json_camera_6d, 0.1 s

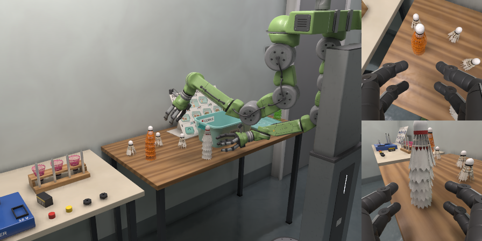R 222 129 1831, -97 24 -7, -15 -32 94, 72, tips 18 -44 147, 18 44 147, -18 44 146, -18 -44 147. L -44 -8 1704, -45 72 53, 52 -28 81, 42, tips 19 29 146, 18 -29 147, -18 -29 146, -18 29 147. Base. Camera 791, -1 -95 -32
{"right": {"position": [0.222, 0.129, 1.831], "rotation": [-0.197, -0.919, -0.342, -0.148, -0.317, 0.937], "gripper": 0.072, "thumb": [0.018, -0.044, 0.147], "index": [0.018, 0.044, 0.147], "middle": [-0.018, 0.044, 0.146], "ring": [-0.018, -0.044, 0.147]}, "left": {"position": [-0.044, -0.008, 1.704], "rotation": [-0.731, -0.637, 0.246, 0.516, -0.280, 0.809], "gripper": 0.042, "thumb": [0.019, 0.029, 0.146], "index": [0.018, -0.029, 0.147], "middle": [-0.018, -0.029, 0.146], "ring": [-0.018, 0.029, 0.147]}, "base": [0.000, 0.000, 0.000]}

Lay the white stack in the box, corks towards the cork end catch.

{"right": {"position": [0.220, 0.130, 1.831], "rotation": [-0.197, -0.919, -0.342, -0.149, -0.317, 0.937], "gripper": 0.072, "thumb": [0.018, -0.044, 0.147], "index": [0.018, 0.044, 0.147], "middle": [-0.018, 0.044, 0.146], "ring": [-0.018, -0.044, 0.147]}, "left": {"position": [-0.044, -0.008, 1.704], "rotation": [-0.731, -0.637, 0.246, 0.516, -0.280, 0.809], "gripper": 0.042, "thumb": [0.019, 0.029, 0.146], "index": [0.018, -0.029, 0.147], "middle": [-0.018, -0.028, 0.146], "ring": [-0.018, 0.029, 0.146]}, "base": [0.000, 0.000, 0.000]}
